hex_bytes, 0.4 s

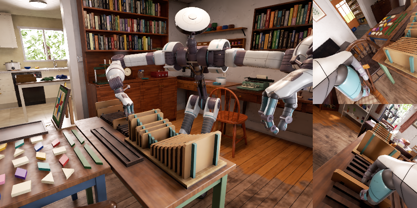R -201 413 1213, 0 100 0, 59 0 -80, 20, tips 19 40 153, 29 80 155, 5 81 155. L 355 207 515, 0 100 0, 97 0 23, 17, tips 19 -40 153, 30 -78 155, 6 -78 155. Base. Camera 487, 0 26 97, 100 1 0

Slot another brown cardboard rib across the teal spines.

800800800800800800FFF80D8717FF80079980080D799800800800800800800800DAD800800800800800800800800800800800800
